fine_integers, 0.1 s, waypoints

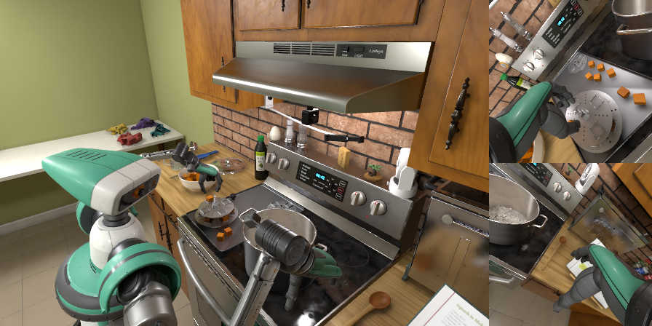R 329 -497 284, 0 0 -100, 100 0 0, 96, tips 15 -12 123, 21 106 124, 4 106 125, -13 107 122, -28 104 102. L 457 191 165, 2 4 -100, -97 24 -1, 36, tips 15 -21 124, 24 -73 125, 6 -72 125, -10 -39 63, -22 -39 57. Base. Camera -17 -777 784, 51 75 -42, 82 -57 -3
32930,-49691,28398,-22215,-22205,19,9600,1494,-1202,12307,2112,10563,12425,394,10632,12533,-1255,10667,12163,-2816,10435,10224,45740,19094,16462,-19062,24451,265,3610,1452,-2133,12397,2358,-7261,12535,640,-7226,12497,-969,-3880,6327,-2189,-3946,5711,0,0,0

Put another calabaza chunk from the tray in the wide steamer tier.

32932,-49705,28410,-22213,-22207,12,9600,1492,-1200,12307,2112,10562,12425,393,10631,12533,-1256,10666,12164,-2816,10434,10224,43681,11994,16022,-16200,26248,365,3517,1473,-2181,12400,2356,-7268,12533,637,-7233,12494,-973,-3917,6452,-2094,-3931,5936,19,-68,0
